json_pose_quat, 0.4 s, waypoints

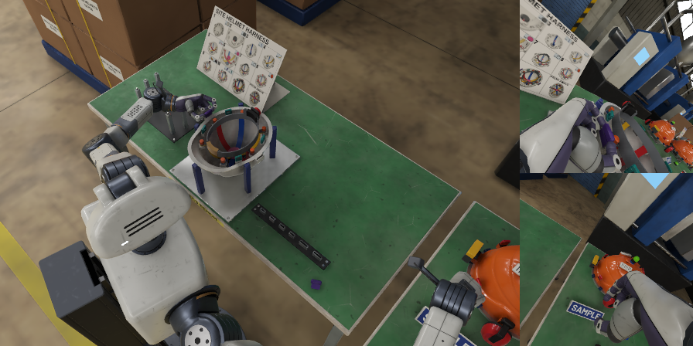R 598 -401 1093, 0 0 -100, 100 9 -1, 18, tips 15 24 124, 15 71 125, 6 44 74, -10 40 66, -21 39 59. L 441 536 950, 23 -96 -14, -97 -24 0, 18, tips 20 -23 107, 18 -68 107, 6 -45 63, -10 -43 56, -22 -41 51. Base. Camera 44 -451 2113, 29 48 -83, 85 -53 0
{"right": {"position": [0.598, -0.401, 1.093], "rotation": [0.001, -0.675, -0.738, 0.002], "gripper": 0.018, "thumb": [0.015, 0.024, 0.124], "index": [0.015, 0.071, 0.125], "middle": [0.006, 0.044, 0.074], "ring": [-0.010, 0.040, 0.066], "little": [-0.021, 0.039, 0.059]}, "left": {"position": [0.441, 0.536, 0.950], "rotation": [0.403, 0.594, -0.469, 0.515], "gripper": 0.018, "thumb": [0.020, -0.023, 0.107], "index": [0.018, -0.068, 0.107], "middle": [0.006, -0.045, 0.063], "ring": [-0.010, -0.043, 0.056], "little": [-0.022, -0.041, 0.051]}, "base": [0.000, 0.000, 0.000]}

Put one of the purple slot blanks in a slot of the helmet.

{"right": {"position": [0.599, -0.400, 1.093], "index": [0.015, 0.070, 0.125], "middle": [0.006, 0.043, 0.074], "ring": [-0.010, 0.040, 0.065], "little": [-0.022, 0.039, 0.059]}, "left": {"position": [0.439, 0.535, 0.937], "rotation": [0.406, 0.595, -0.467, 0.513], "gripper": 0.003, "thumb": [0.017, -0.035, 0.104], "index": [0.019, -0.055, 0.102], "ring": [-0.010, -0.043, 0.055]}}
